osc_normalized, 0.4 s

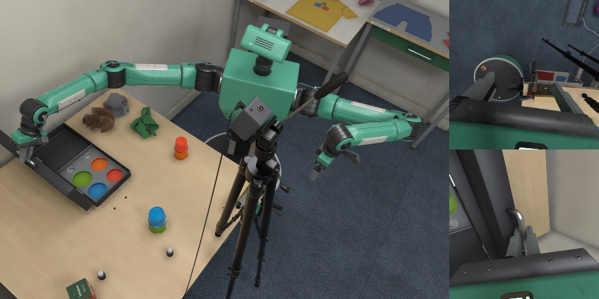R 677 -788 270, 49 -21 -84, 78 -32 54, 10. L 408 317 291, -1 0 -100, 89 -46 0, 110. Base. Camera 1243 -15 1418, -58 -4 -81, -22 97 11

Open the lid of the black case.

[0.044, -0.021, -0.017, 0.000, -0.014, 0.001, 0.89, 0.000, 0.000, 0.000, 0.000, 0.000, 0.000, -1.00, 0.000, 0.000, 0.000]
